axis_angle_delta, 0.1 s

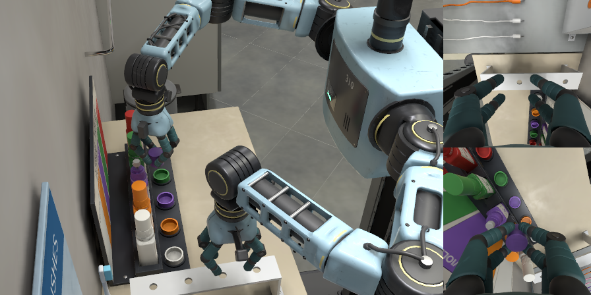R 508 -64 1000, -1 1 -100, -88 48 1, 4, tips 19 -11 130, 19 10 130, -19 11 130, -19 -11 130. L 394 244 1000, 1 0 -100, 100 0 1, 40, tips 19 28 131, 19 -28 131, -19 -28 131, -19 28 131. Base. Camera 510 823 1789, -13 -74 -66, -99 17 0

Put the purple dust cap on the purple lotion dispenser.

right position: 3.9 -2.7 -0.1; rotation: -0.61 -0.78 -0.11 0.6; gripper: 0.0; thumb: -0.1 0.5 -0.2; index: 0.0 -0.8 -0.4; middle: 0.0 -0.9 -0.4; ring: 0.0 1.0 -0.5
left position: 0.0 0.0 0.0; gripper: 4.0; thumb: -0.1 0.0 0.0; index: 0.0 0.0 0.0; middle: 0.0 0.0 0.0; ring: 0.0 0.0 0.0
base: 0.0 0.0 0.0
